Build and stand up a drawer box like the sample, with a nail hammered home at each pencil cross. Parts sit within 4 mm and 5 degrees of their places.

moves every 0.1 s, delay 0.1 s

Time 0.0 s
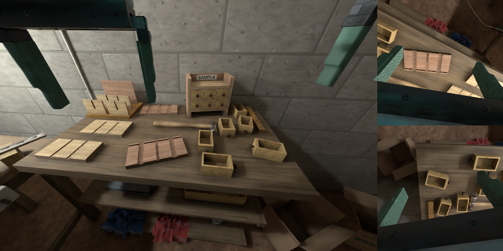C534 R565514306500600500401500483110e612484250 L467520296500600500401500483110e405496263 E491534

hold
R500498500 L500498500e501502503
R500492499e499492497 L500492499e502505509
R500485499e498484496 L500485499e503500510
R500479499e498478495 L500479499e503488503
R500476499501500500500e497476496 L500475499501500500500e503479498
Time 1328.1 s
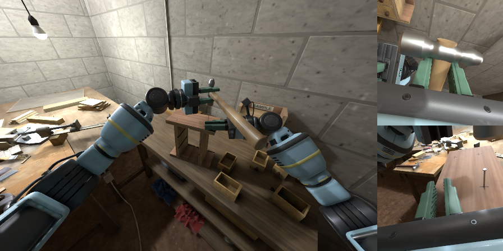C534 R512568354402512515514499599013e598593284 L523543366596500529499400502025e426571294 E496535

hold
hold
R500511500
R500512500
R499513500
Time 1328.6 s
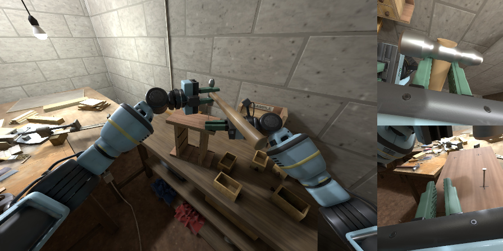C534 R512568354402511515515499599013e598593283 L523543366596500529499400502025e426571294 E496535

hold
hold
L500465502495500499500
L499447502491500497500
L499510501494500498500e498505498
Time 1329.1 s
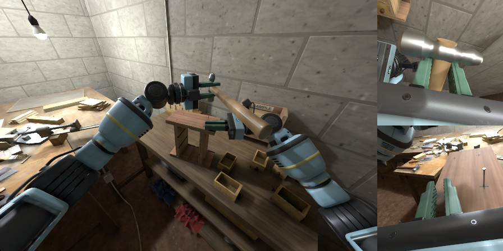C534 R512568354402510515515499599013e598594283 L523530366596500529497400508025e427563296 E496535

L499599504e499560482
L498560504e499538489
L500442501e499463510
L502427500
L502521499
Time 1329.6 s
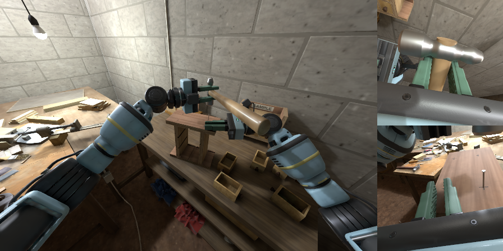C534 R512568355402510515515499599013e598594283 L523533366596500529497400509025e426564296 E496535

L499592504e502559484
L498517504e499511498
L501415500499501501500e499442516
L502455499499500501500e498469509
L501569500e500543487
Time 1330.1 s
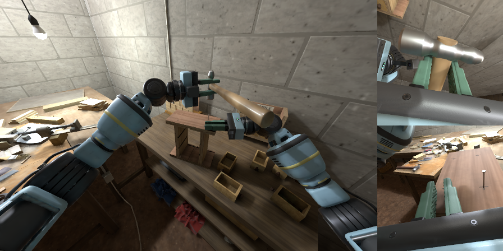C534 R512568355402510515515499599013e598594284 L523533366596500529498400509025e426564296 E496535

L498579505e500551486
L499466503e500479506
L502418499e499445515
L502496498e499497500
L500592503e501557483
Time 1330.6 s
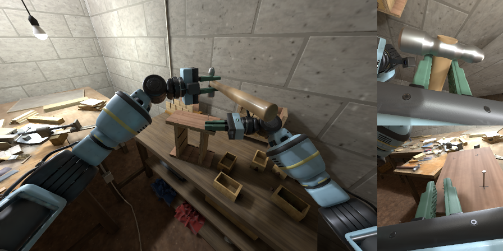C534 R512568355402510515515499599013e598594284 L523538366596501529498400509025e425567296 E496534

L498542506e500527493
L500425501e500452513
L501439499e497458512
L501547499e500528491
L498590505e501557484
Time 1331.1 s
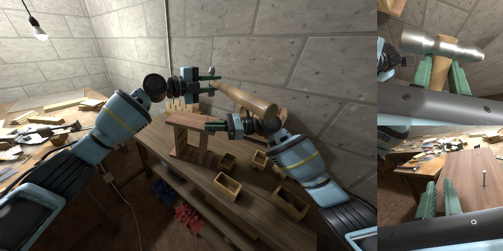C534 R512568355402510515515499599013e598594284 L522545367596501529498400510025e425571295 E496534

L499492504e500496501
L502415499e499443516
L502474498e498482505
L500584502e501552484
L498562506e501540489
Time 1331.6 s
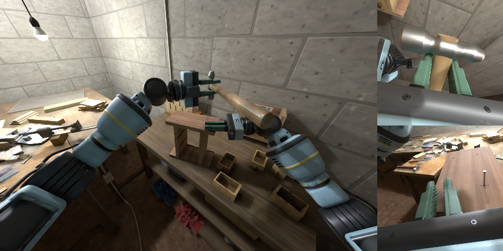C534 R512568354402510515515499599013e598594284 L522551367596501529498400510025e426575293 E496534

L500442502499500499500e500464510
L502426499e497449514
L501520498e499512496
L498596505e502560482
L498545505e501529491
